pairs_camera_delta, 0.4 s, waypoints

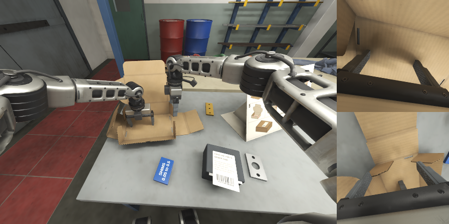R 25 -26 572, -2 82 58, 11 58 -81, 108. L -141 63 601, 0 72 70, 99 -7 8, 104. Base. Head -8 44. Camera 476, 0 -72 -69

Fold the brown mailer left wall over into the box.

R: position x=+2 y=+32 z=-26 rotation rx=-9.0 ry=+0.5 rz=-0.9 grip=-1 | L: position x=-1 y=+12 z=+7 rotation rx=-0.7 ry=-0.9 rz=+1.3 grip=+1 | head pan=+0.0 tilt=-0.1
